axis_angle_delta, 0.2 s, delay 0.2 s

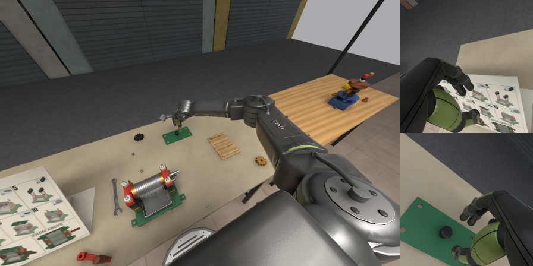R 647 -188 875, 1 1 -100, 100 0 1, 41, tips 15 19 125, 24 75 126, 6 75 125, -10 40 66, -22 39 59. L 413 334 1158, 0 0 -100, -82 -57 0, 30, tips 15 -24 125, 24 -70 126, 6 -69 125, -10 -40 66, -21 -39 60. Base. Head -28 47. Camera 94 -36 1423, 60 -32 -73, -47 -88 0

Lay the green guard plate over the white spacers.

right position: 0.3 0.6 -1.4; rotation: -0.82 0.57 -0.04 0.3; gripper: 4.1; thumb: 0.0 0.0 0.0; index: 0.0 0.0 0.0; middle: 0.0 0.0 0.0; ring: 0.0 0.0 0.0; little: 0.0 0.0 0.0
left position: 0.0 0.0 0.0; rotation: -0.53 0.20 0.82 0.1; gripper: 3.0; thumb: 0.0 0.1 0.0; index: 0.0 -0.1 0.0; middle: 0.0 -0.1 0.0; ring: 0.0 0.0 0.0; little: 0.1 0.0 -0.1
base: 0.0 0.0 0.0
